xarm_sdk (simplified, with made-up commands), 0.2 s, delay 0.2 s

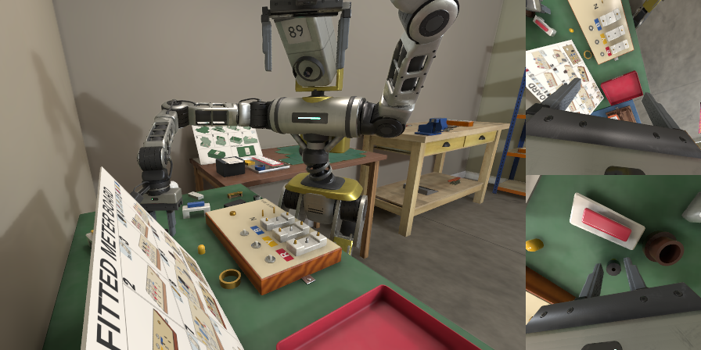R 487 -276 828, 0 0 -100, 50 -87 0, 38. L 449 111 1237, 0 1 -100, -42 91 1, 110. Base. Camera 895 288 1183, -82 -48 -29, -50 86 -2
right.set_servo_cartesian([487.2, -276.0, 827.7, -179.8, -0.1, 29.8])
right.set_gripper_position(295)
left.set_servo_cartesian([449.0, 110.8, 1237.5, 179.7, 0.2, -155.1])
left.set_gripper_position(850)
base.move(0.0, 0.0, 0.0)

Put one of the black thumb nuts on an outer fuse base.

right.set_gripper_position(2)
